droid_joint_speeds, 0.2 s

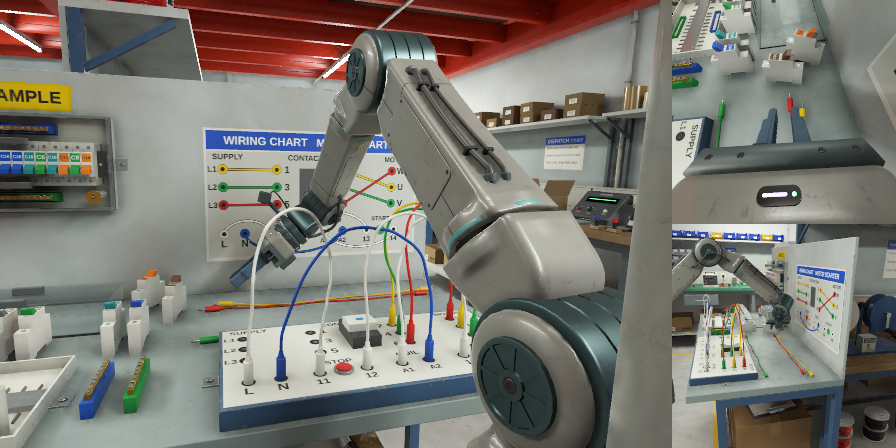R joints 2 40 -5 90 63 64 60, 658 111 68, 15 75 -64, 98 -21 -2, 19. Torso joints 473. Base. Camera -118 289 292, 88 -45 -14, -45 -89 2

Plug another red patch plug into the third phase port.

[0.08, 0.28, 0.14, -0.23, 0.18, 0.10, -0.16, 0.83, 0.000, 0.000, 0.000, 0.00]
